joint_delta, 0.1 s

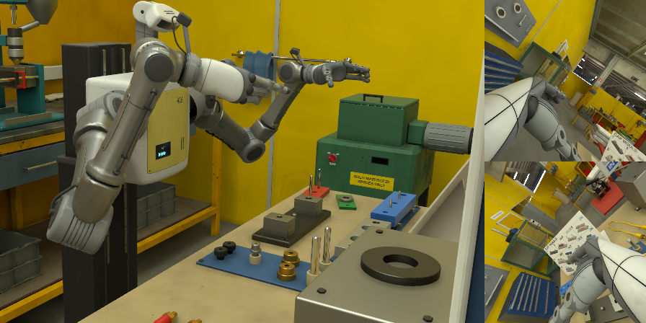R joints 34 59 28 113 -88 81 -83, 509 -285 352, 23 97 -11, 92 -25 -30, 72, tips 9 -10 133, 17 108 136, 6 48 85, -11 43 74. L joints 5 54 47 120 -102 58 -113, 508 427 297, 66 -73 -18, -74 -62 -26, 104, tips 9 10 133, 25 -112 135, 6 -113 135, -11 -113 131. Torso joints 566. Base. Camera 963 -1408 484, -39 89 -24, 91 41 3

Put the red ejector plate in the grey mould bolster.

R501501497500497500503499t500502501i499503499m501499495r500500499 L502500497500501500500500t500499500i500501500m500501500r500501500 B500500500
